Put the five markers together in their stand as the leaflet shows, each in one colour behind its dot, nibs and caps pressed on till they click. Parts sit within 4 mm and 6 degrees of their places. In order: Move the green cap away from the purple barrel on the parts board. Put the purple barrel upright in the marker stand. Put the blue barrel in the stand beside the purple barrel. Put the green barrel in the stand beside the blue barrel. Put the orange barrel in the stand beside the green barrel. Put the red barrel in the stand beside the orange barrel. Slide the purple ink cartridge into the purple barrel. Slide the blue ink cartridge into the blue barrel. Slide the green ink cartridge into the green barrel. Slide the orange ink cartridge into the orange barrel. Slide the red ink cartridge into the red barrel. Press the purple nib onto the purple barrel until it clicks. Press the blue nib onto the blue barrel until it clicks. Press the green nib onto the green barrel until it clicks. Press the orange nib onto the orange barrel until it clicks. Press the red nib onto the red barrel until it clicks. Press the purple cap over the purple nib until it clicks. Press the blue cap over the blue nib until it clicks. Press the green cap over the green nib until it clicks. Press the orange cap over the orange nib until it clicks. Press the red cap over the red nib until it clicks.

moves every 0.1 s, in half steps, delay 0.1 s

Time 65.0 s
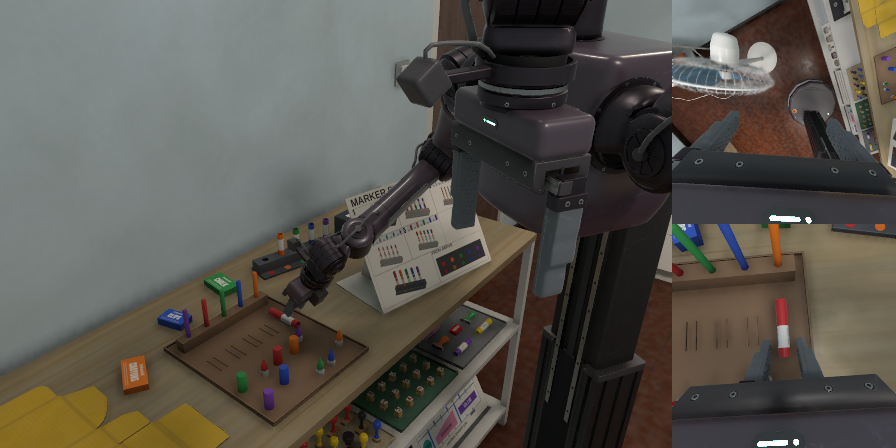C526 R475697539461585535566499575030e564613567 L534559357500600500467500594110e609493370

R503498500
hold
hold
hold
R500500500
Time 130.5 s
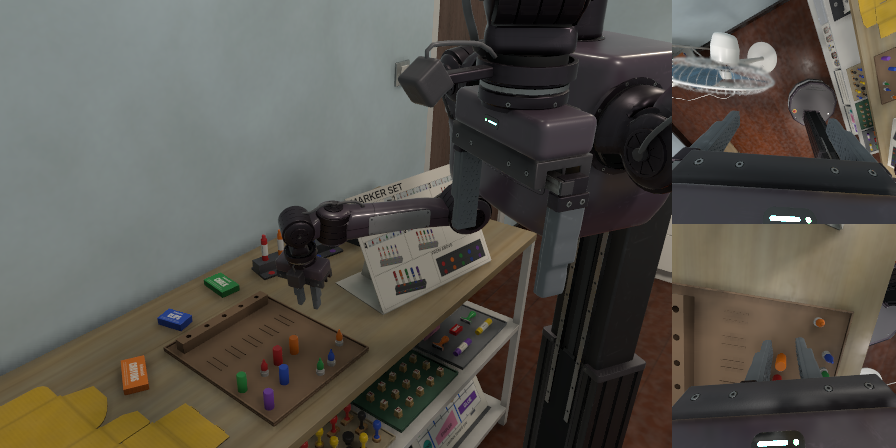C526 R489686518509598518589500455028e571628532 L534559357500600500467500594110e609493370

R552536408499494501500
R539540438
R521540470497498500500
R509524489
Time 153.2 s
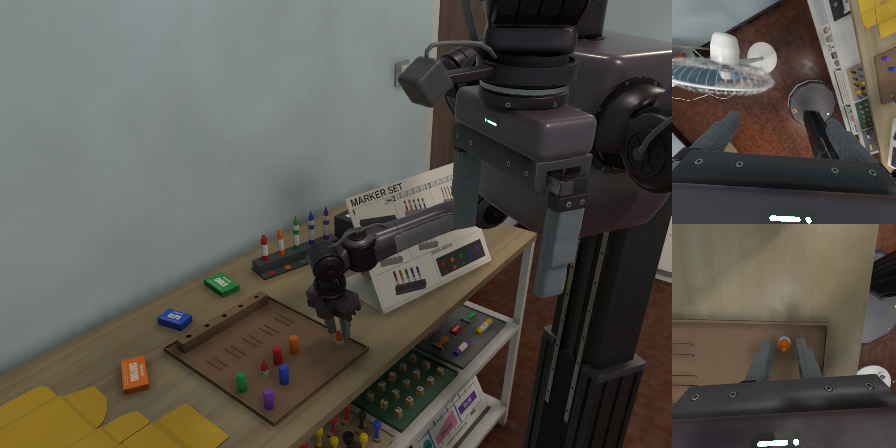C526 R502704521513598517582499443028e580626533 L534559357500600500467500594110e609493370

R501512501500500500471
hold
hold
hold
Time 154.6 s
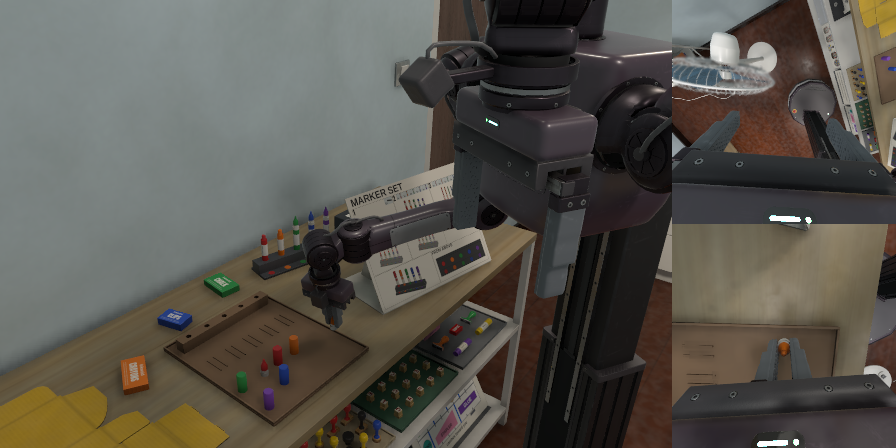C526 R496695531513598517582499442013e577627531 L535559357500600500467500594110e609493370

R441458611
R443460616
R445462616501502501500
R450464618
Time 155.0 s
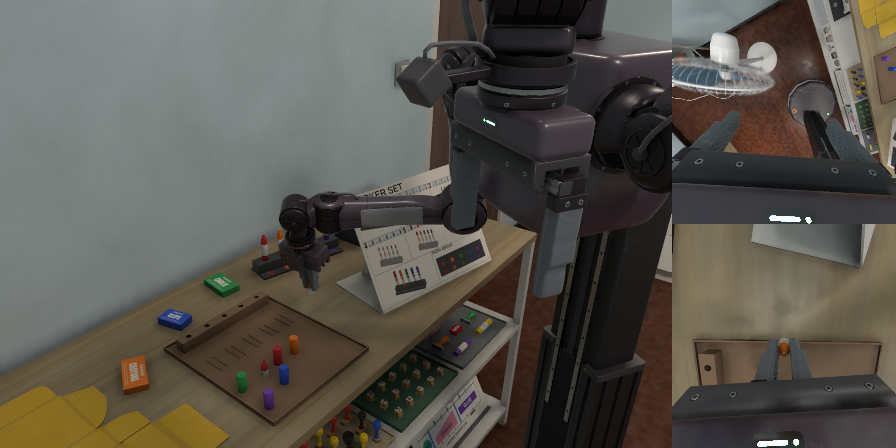C526 R483686556513598516581499442013e563628533 L534559357500600500467500594110e609493370

R451464619
R452464621
R456466622500502500500
R459468622
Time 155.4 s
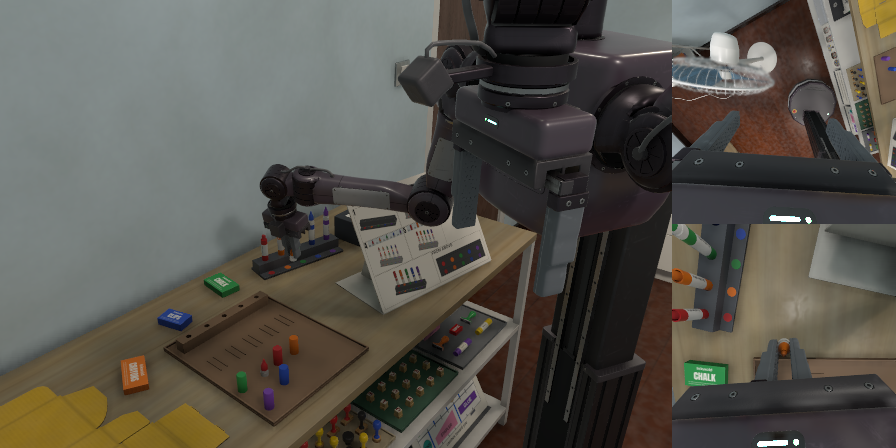C526 R472679582513598516581499441013e547624541 L534559357500600500467500594110e609493370

R464470621
R469474619
R478486598
R487502563
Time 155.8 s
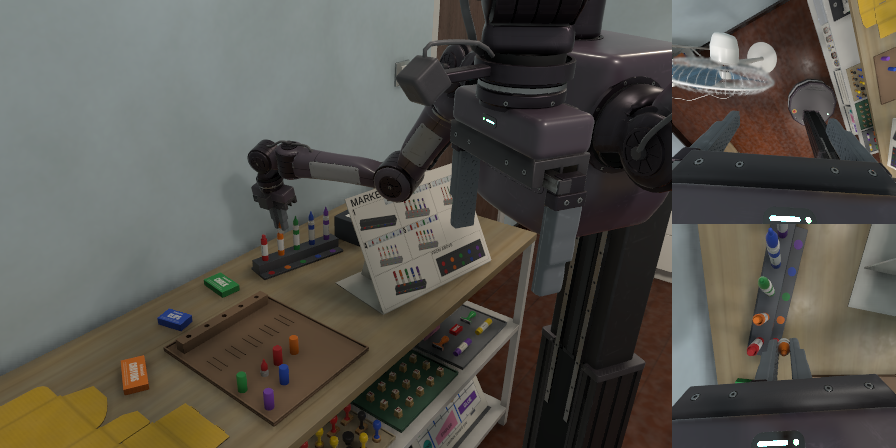C526 R464673608513598515580498440013e532613554 L534559358500600500467500594110e609493370

R494510532e480472526
hold
R503498500501502501500
hold
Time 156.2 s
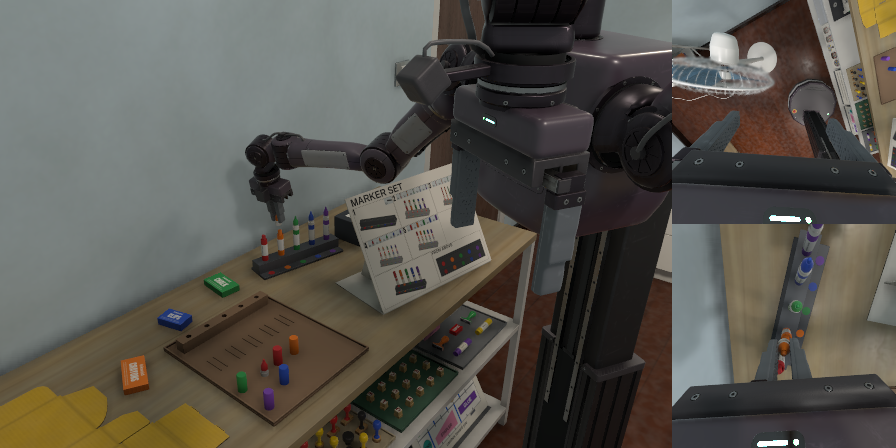C526 R462675615513598516580499440013e530609557 L534559358500600500467500594110e609493370

hold
hold
hold
R504504496
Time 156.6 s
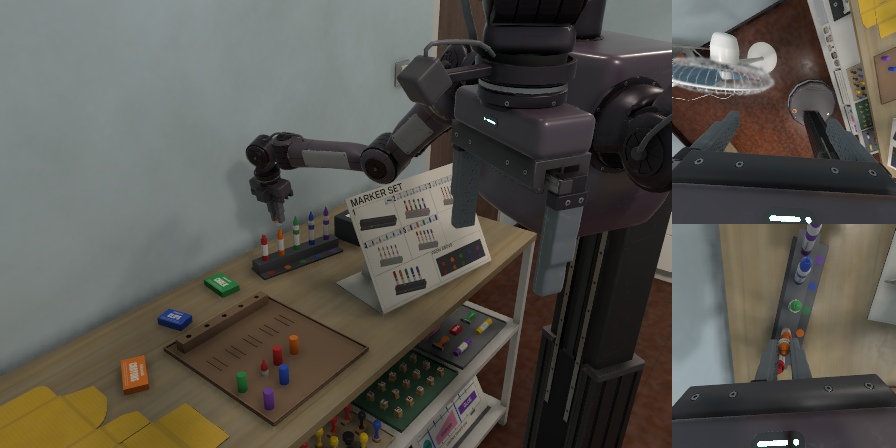C526 R462675615513598516580499440013e530609557 L534559358500600500467500594110e609493370

R507510496
R507516496
R503520497
R501520499
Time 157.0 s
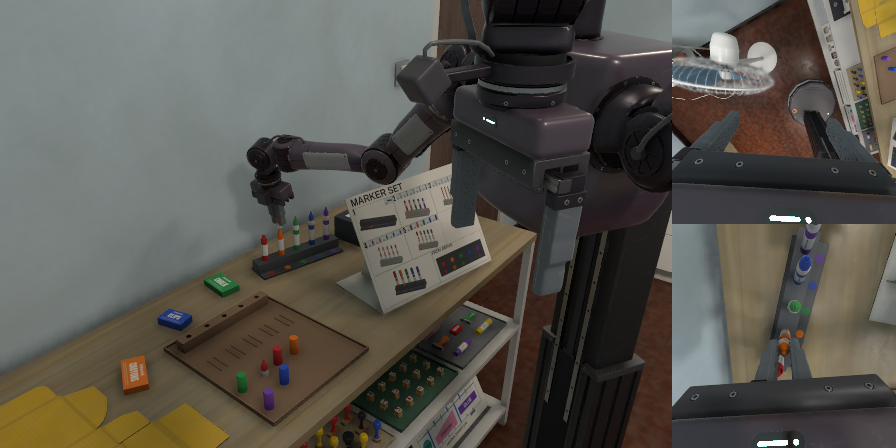C526 R463678615513598516580500440013e530610557 L534559358500600500467500594110e609493370

R503518500
R504514499
R503510497
R503512497
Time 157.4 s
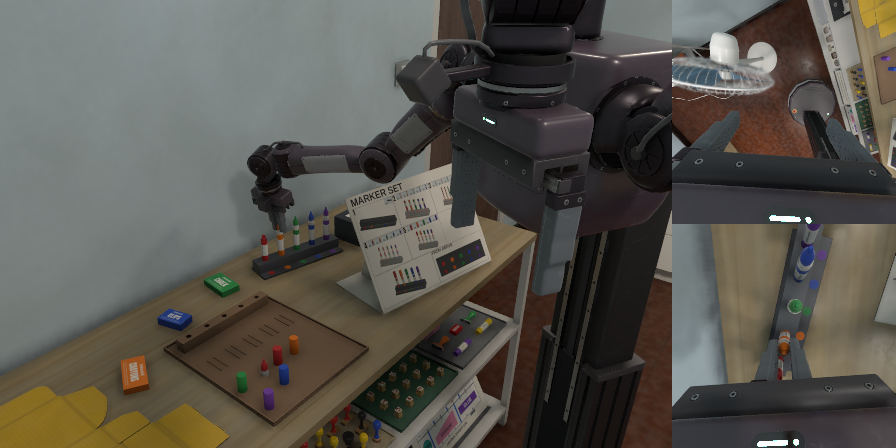C526 R463682615513598516580500440013e529609557 L534559358500600500467500594110e609493370

R503516497
R503518497
R504520499
R504520499
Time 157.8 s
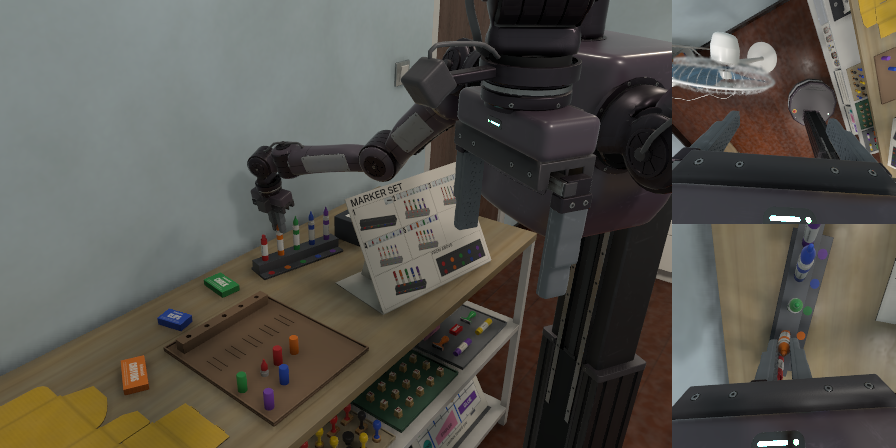C526 R462682614513598517580500440013e528608557 L535559357500600500467500594110e609493370

hold
R506522497
hold
hold
R503492500
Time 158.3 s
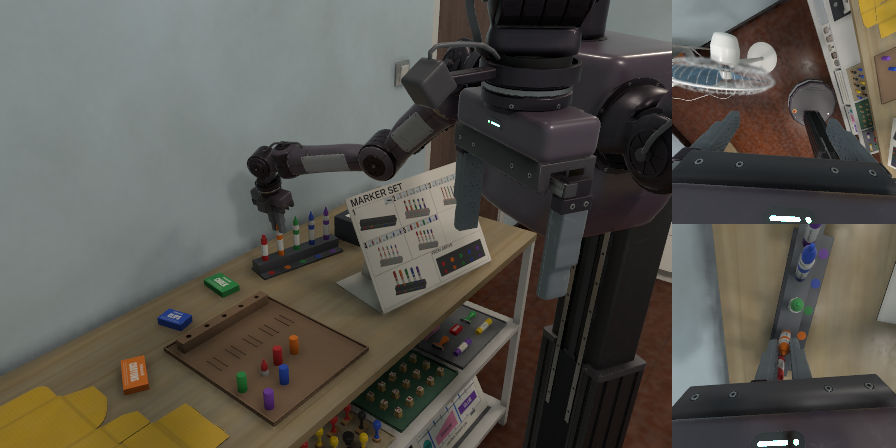C526 R462682614512598517580500440013e528608557 L535559357500600500467500594110e609493370

R504484499
R504486502
hold
hold
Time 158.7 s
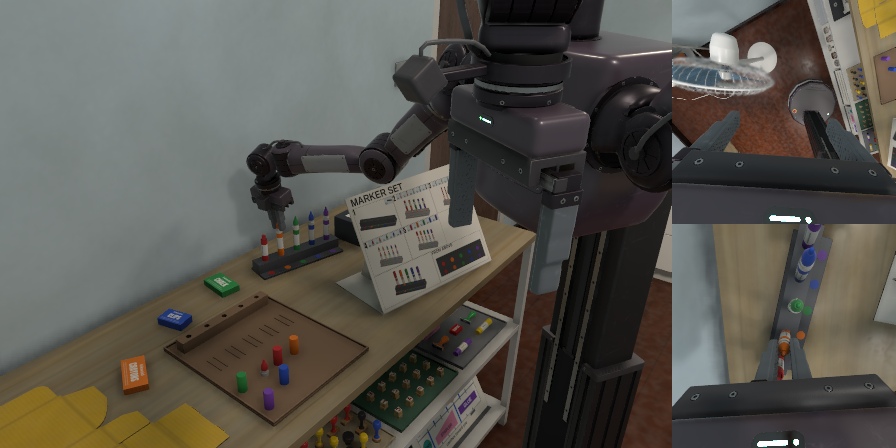C526 R462681615513598516580499440013e530609557 L534559358500600500467500594110e609493370

hold
hold
hold
R501500499
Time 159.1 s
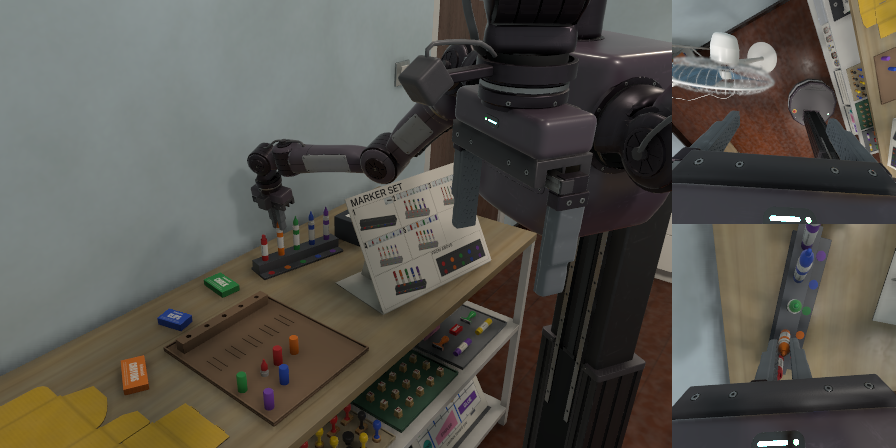C526 R463681614513598516580500440013e530609557 L534559357500600500467500594110e609493370

R501504499
R504508499500500500515
R504506499
hold
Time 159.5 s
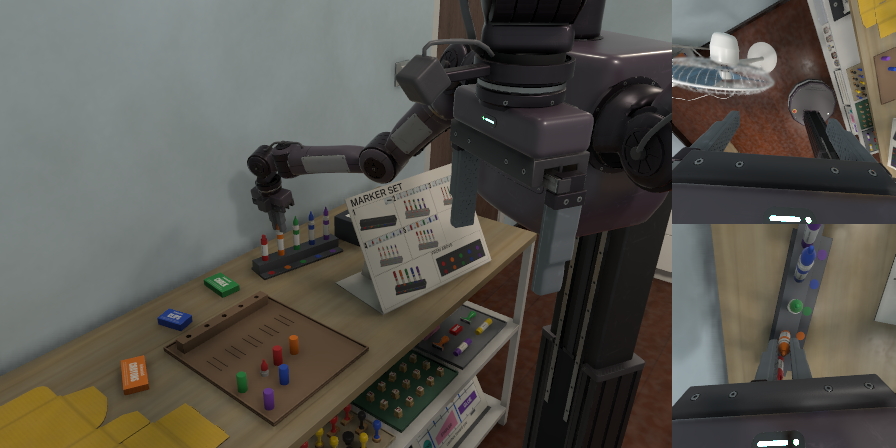C526 R463682615513598516580499440013e529609557 L534559358500600500467500594110e609493370

hold
hold
hold
R503494497
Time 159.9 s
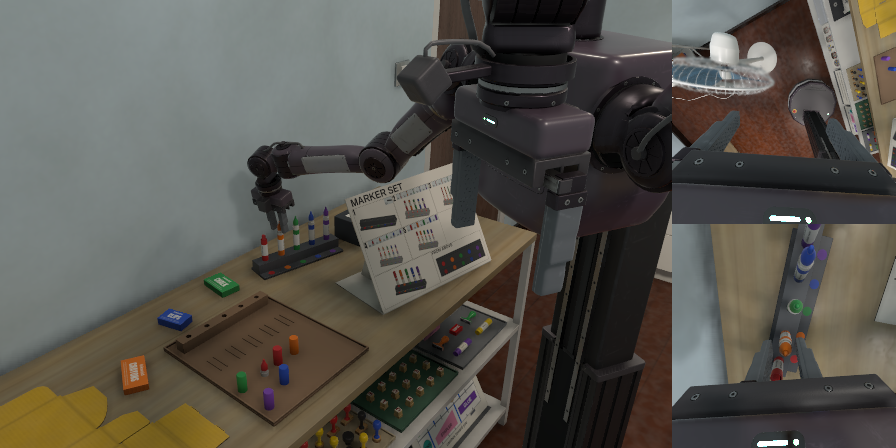C526 R463682615513598516580499440028e529609557 L534559358500600500467500594110e609493370

R503472497
R503450492
R501442465
R500450431
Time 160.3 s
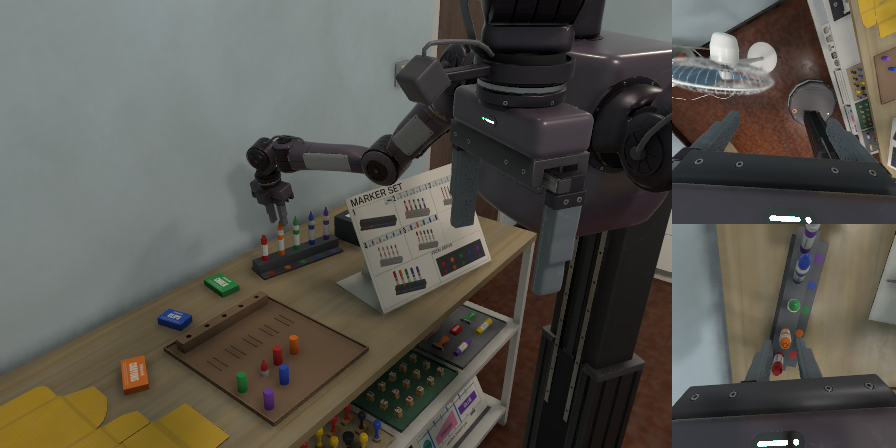C526 R462674611513598516580500440028e532612555 L534559358500600500467500594110e609493370

R498472399
R497496379
R497512374
R498516375500498500500
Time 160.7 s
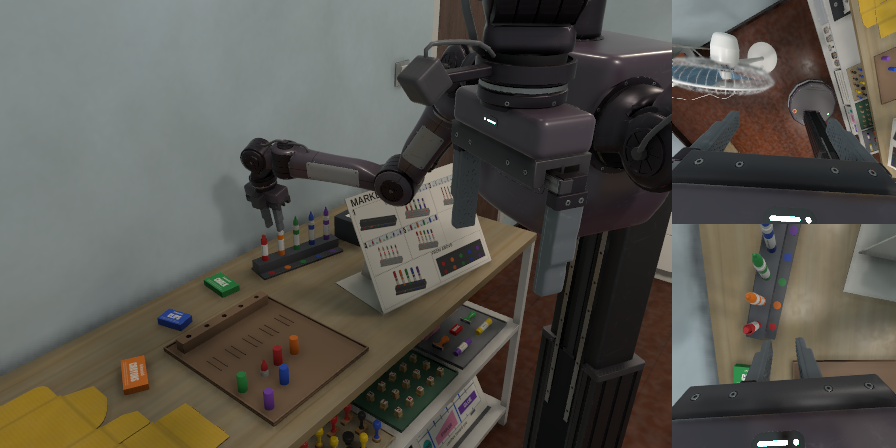C526 R461671587513598517580500440028e538620544 L534559357500600500467500594110e609493370

R501518375
R501520375
R501522378
R501522378
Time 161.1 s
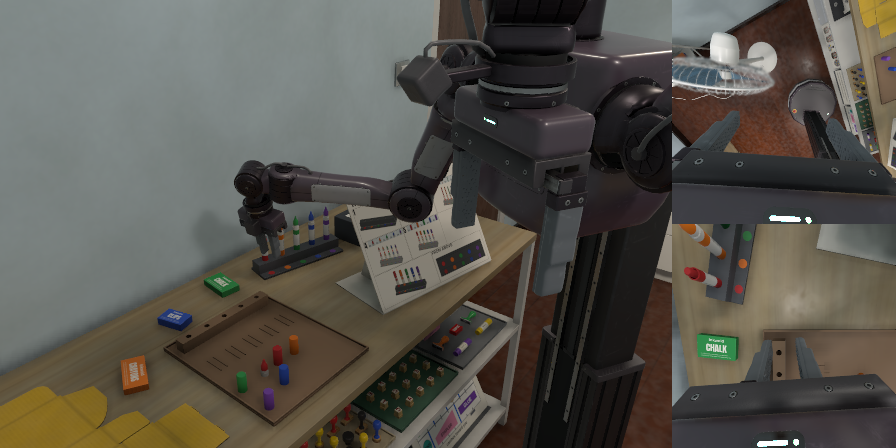C526 R461675563512598517580500440028e543624538 L534559357500600500467500594110e609493370

R503524377
R503526377
R502526380
R504526381
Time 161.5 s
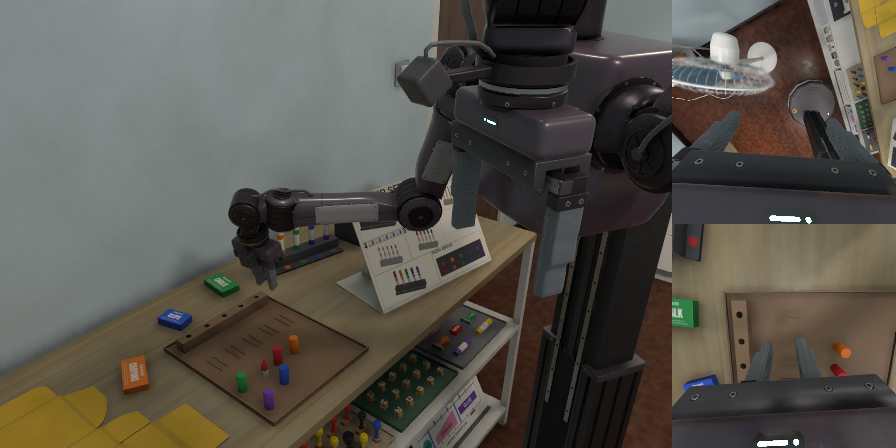C526 R461681536513598517580500440028e545626531 L534559357500600500467500594110e609493370

R507528381
R505530383500498500500
R506532387
R504532400
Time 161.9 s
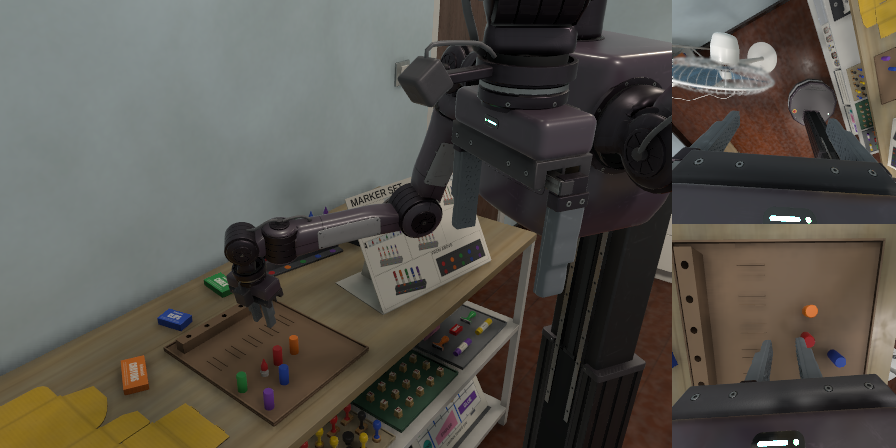C526 R462688510513598518581500441028e543626524 L534559357500600500467500594110e609493370

R505534431
R505532463
R504520486
hold
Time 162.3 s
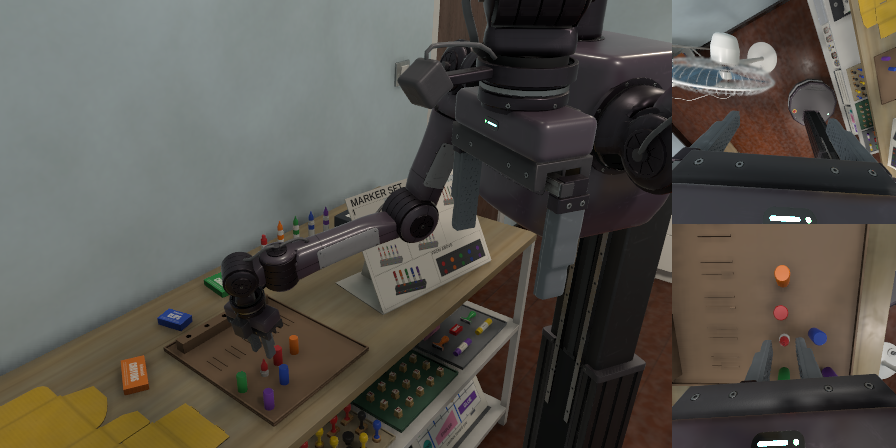C526 R462695496513598518581500441028e539625517 L534559357500600500467500594110e609493370

hold
hold
hold
hold
hold
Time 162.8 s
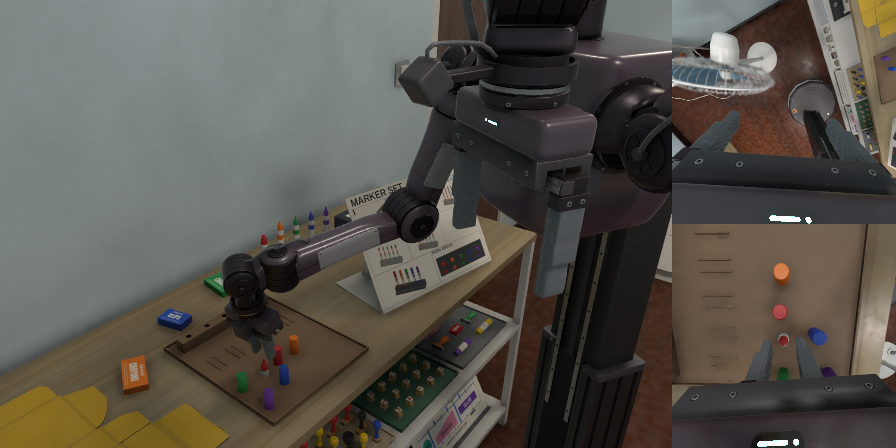C526 R462695496513598517581500441028e539625517 L534559357500600500467500594110e609493370

R500498503
hold
hold
hold
R504512507
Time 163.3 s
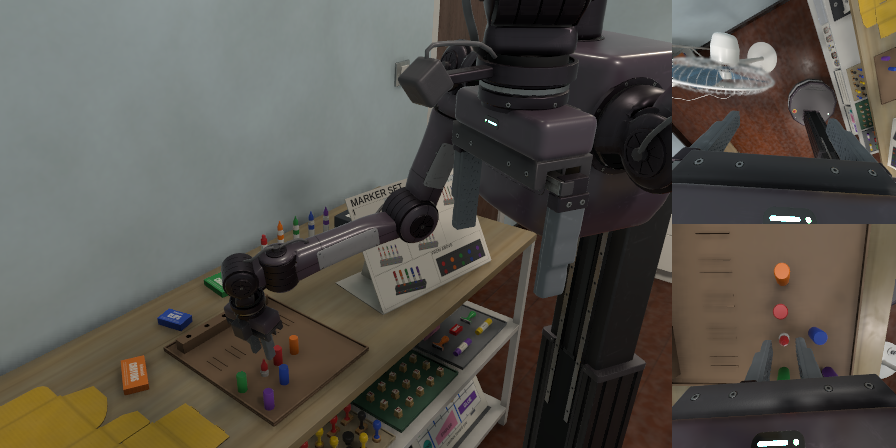C526 R462695496513598517581500441028e539625517 L534559357500600500467500594110e609493370

R505524509
R505530506500502500500
R503530503
R501528501
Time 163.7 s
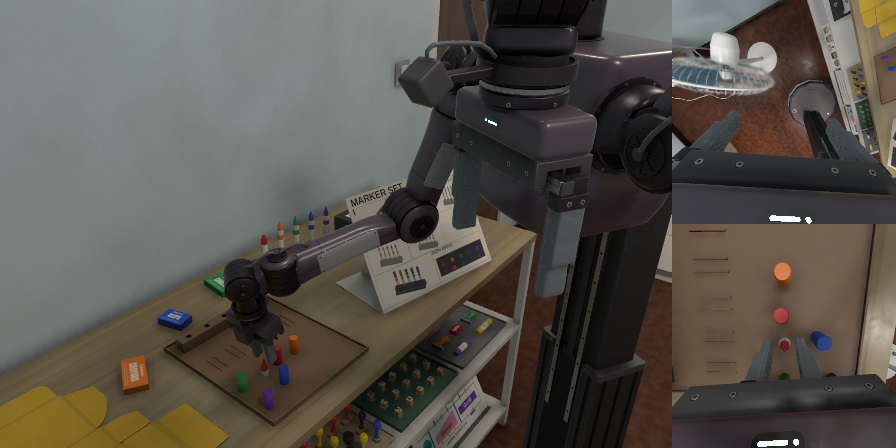C526 R463701497513598517580500440028e539625516 L534559357500600500467500594110e609493370

R501524501
R501516501
R501508501499500501471
hold
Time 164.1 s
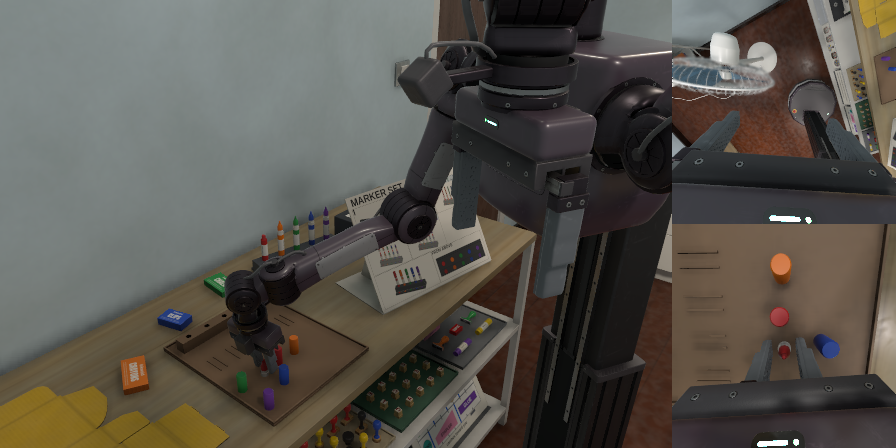C526 R463705497513598517580500440028e538625515 L534559357500600500467500594110e609493370

hold
hold
hold
hold
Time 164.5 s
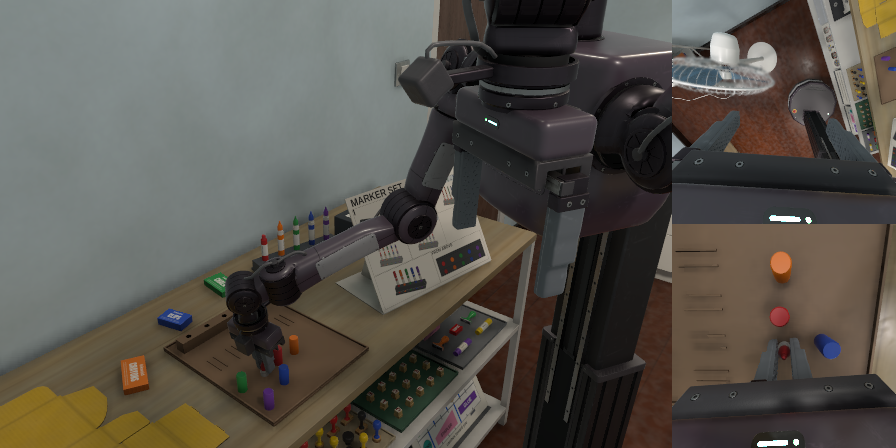C526 R463706497513598517580500440014e538625515 L534559357500600500467500594110e609493370

R503496503
R500476506
R496454514
R485442546
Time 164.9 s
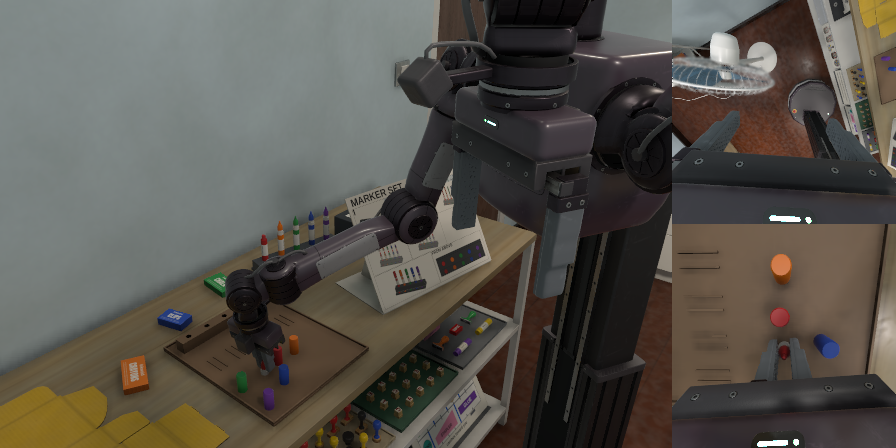C526 R462702498512598517580500440013e539625517 L534559357500600500467500594110e609493370

R470440580
R463444603
R463450614
R465454620
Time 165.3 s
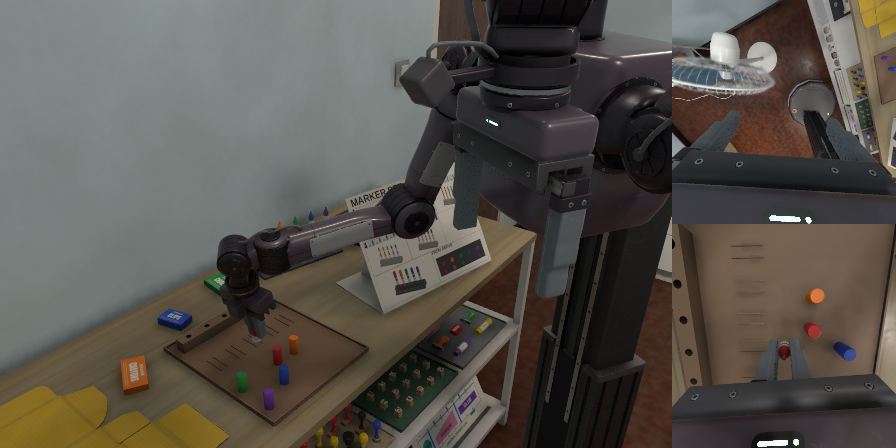C526 R456690516512598516580500440013e537624524 L534559357500600500467500594110e609493370

R469456622
R476460623503502500500
R483464625
R487464627
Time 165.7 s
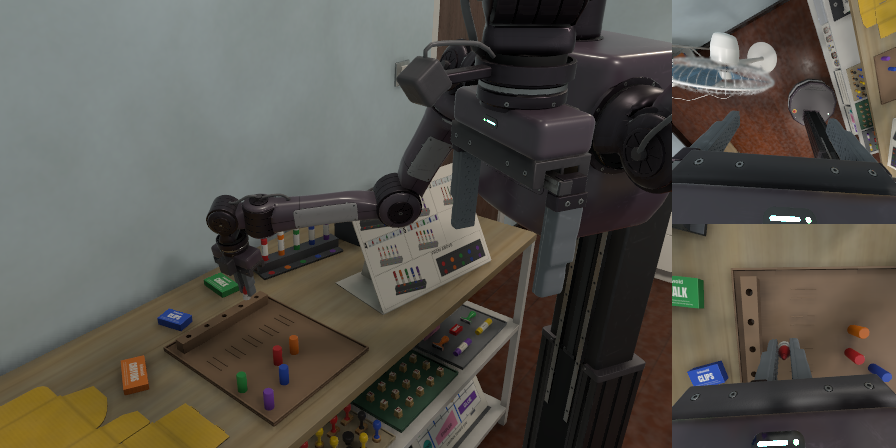C526 R450682539513598517580500440013e533622530 L534559357500600500467500594110e609493370

R493466627
R499470627
R504472628
R510474628
